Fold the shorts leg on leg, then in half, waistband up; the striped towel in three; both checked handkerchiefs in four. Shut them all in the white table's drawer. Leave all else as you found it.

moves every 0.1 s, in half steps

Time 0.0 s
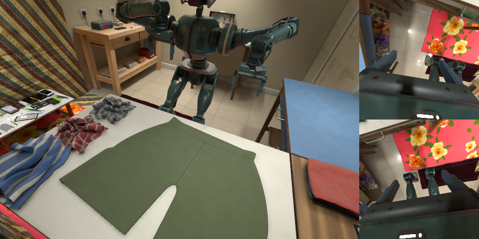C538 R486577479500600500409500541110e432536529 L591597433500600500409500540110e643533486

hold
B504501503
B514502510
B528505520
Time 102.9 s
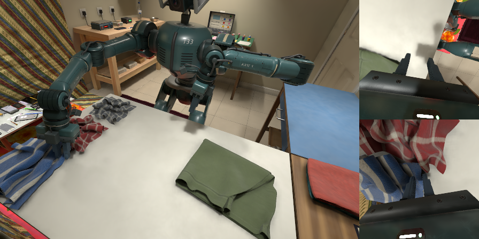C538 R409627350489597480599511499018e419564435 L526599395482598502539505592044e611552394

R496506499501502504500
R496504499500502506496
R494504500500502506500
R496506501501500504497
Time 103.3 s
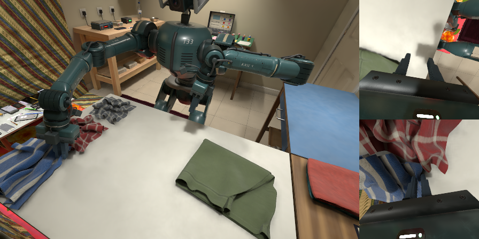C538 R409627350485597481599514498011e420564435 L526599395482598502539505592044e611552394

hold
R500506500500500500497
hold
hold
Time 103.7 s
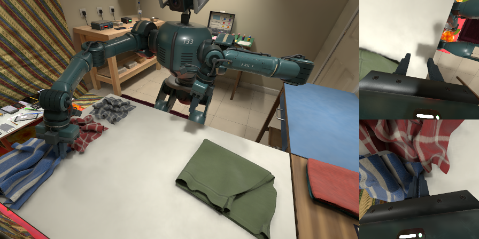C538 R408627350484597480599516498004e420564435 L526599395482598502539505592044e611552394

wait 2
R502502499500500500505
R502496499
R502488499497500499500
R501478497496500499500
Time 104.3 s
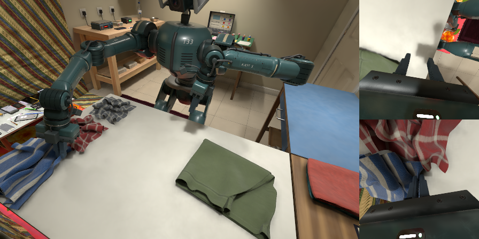C538 R408626350484597479599515497004e419563435 L526599394482598502539505592044e611552394

R501466496494500502500
R504460494492500503500
R511458494491500503500
R517458494491498503500
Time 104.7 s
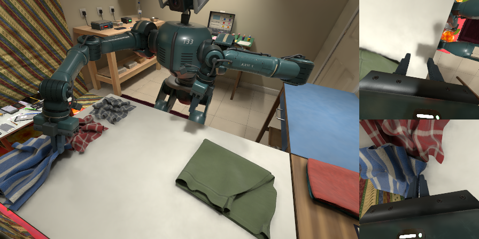C538 R409619349483595475598517497004e416559437 L526599394482598502539505592044e611552394

R528458490493496504500
R539460489493496504500
R548462486493496504500
R552468485493496504500
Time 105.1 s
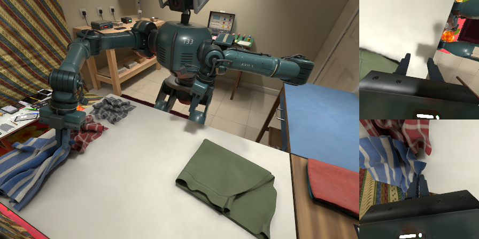C538 R416610347480593469598520498004e416554437 L526599394482598502539505592044e611552394

R554472484493496504500e520476491
R552480486495494504500
R551484487497492503500
R551488487499490503500
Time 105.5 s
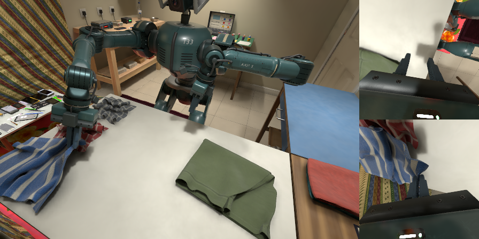C538 R427606344479591465597523501004e421550435 L526599395482598502539505592044e611552394

R551488487499488503500
R551488489499488503500
R554490490499488503500
R554492490501488502500
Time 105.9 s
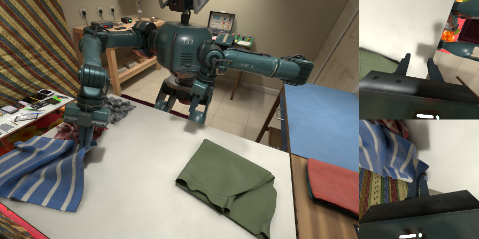C538 R438603341480591462596525509004e426549433 L526599394482598502539505592044e611552394

R549496490500488500500
R544496492500490500500
R536498494498492501500
R528498495499494503500
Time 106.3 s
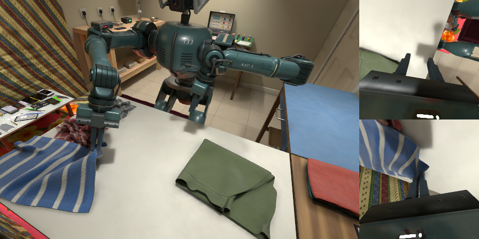C538 R447602339483590461595525516004e430549431 L526599394482598502539505592044e611552394

R518500496501496502500
R512500498500496500500
hold
hold
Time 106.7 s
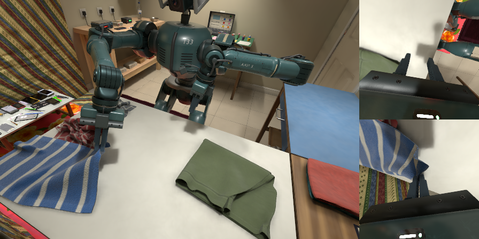C538 R450602339483590460595526518004e432549430 L526599395482598502539505592044e611552394

hold
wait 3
R506500498 L502500499
R511500494 L504500499
R520498491 L508498497
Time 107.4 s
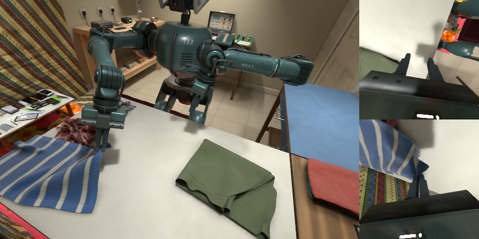C538 R452602338483590460595526518004e433549429 L527599394482598502539505592044e611552394

R528498488499500503500 L511498494501502502500
R540496487497500503500 L514496491
R547496484497500503500 L516496490500504500500
R557494481497500503500 L520496489500504500500
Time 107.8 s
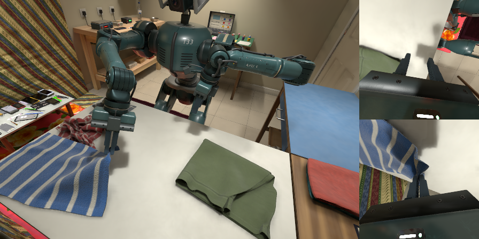C538 R459602335482589459595527518004e440549427 L529598393482598503541505591044e614553396

R564494478495500504500 L523494488500506500500
R569494481493500504500 L525494485500506500500
R566496484493500504500 L526494483501506502500
R561496488495500504500 L528494482501506502500
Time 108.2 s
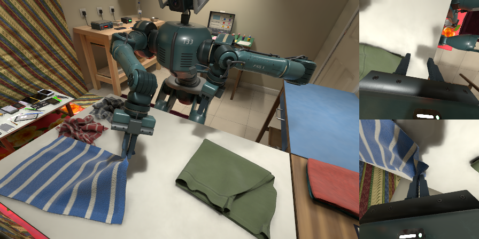C538 R474601331479587456594531516004e454551424 L535597389481598504545505589044e618554399

R556496491495500504500 L530494482500506500500
R546496497495500504500 L527494480500508500500
R537498502495500504500 L524494477500508500500
R531498511496496501500 L524494477501508502500
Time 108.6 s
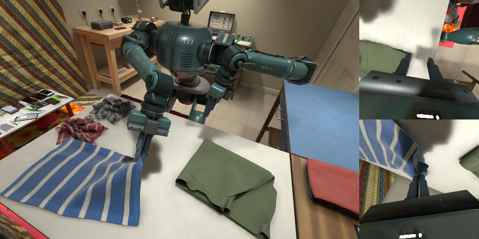C538 R483600331477585453593534515004e463552424 L540595385481598505550505587044e622555403

R528500520500494500500 L521494480501508502500
R525500530504492499500 L519496481500508500500
R529500541508490497500 L514496480500508500500
R532500550508490497500 L513496481500508500500
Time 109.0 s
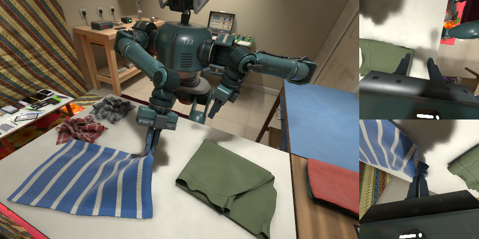C538 R488600336480586453592533521004e458549425 L544594381481598506554505584044e623556404

R532500557506490498500 L511496482501506502500
R533500561506490498500 L507498483501506502500e498492501
R531500561508490497500 L504498482500508500500
R529500560508490497500 L501498483500508500500
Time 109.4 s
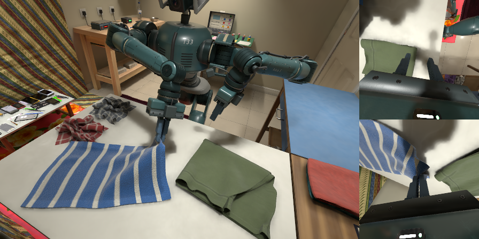C538 R495600348485588456591530529004e452544426 L545594378481598508558505581044e623555404

R524502557506490498500 L499500485500508500500
R517504556504492499500 L496500487501508502500
R509506556503494497500 L495500485501508502500
R500512557503494495500e463486510 L492500484501510502500
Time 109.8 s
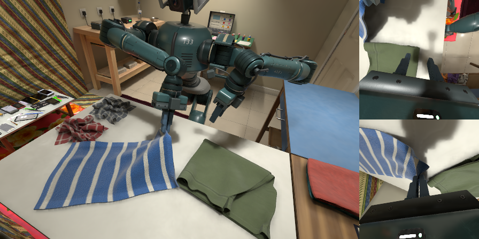C538 R499601362489590457589528535004e446541428 L545594374480597510563505577044e622555403

R493516559503494495500e458484514 L490502484501510502500
R485520562503496497500e456490515 L488502483501510502500
R483522563505496496500 L488502483501510502500
R483524561505496496500 L485502482500510500500
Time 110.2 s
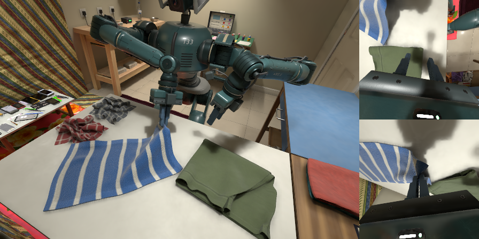C538 R497604373493591458589525538004e436539431 L542594371480597512569505573044e619555400

R483524561503494497500 L483502482500510500500
R484524558501496497500 L481504481501510502500
R483524556503496497500 L481504481503510501500
R483526554 L479504482503508501500
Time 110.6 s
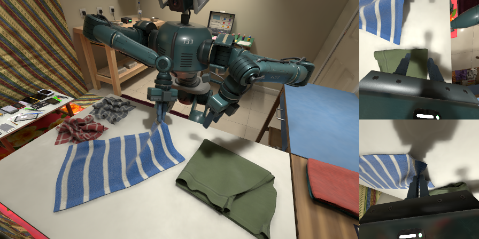C538 R493610386496591459588522542004e428539434 L538595367480597515574505567044e614554396

R483528554501496497500 L480504484501508502500
R482528553501496497500 L480504486501508502500
R483528548 L481502487500506500500
R483526542502498499500 L483502489500506500500
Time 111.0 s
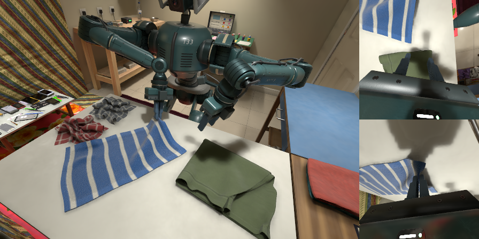C538 R489616397498592460588521543004e422541437 L534596364481597517577505563044e610554393

R485522537502498499500 L487502492
R489518529 L489504493501504502500
R491514522502498499500 L490502495
R492510513 L492502496500502500500
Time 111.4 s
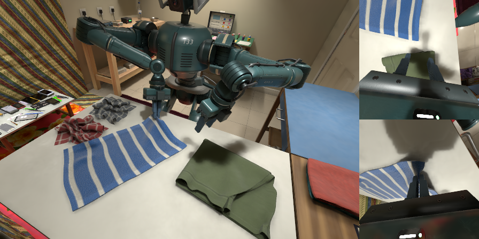C538 R487619403499592461587520545004e419543438 L532596363480596518579505561044e608554391

R496506508 L495500497
R499504504
L500500500
hold
hold
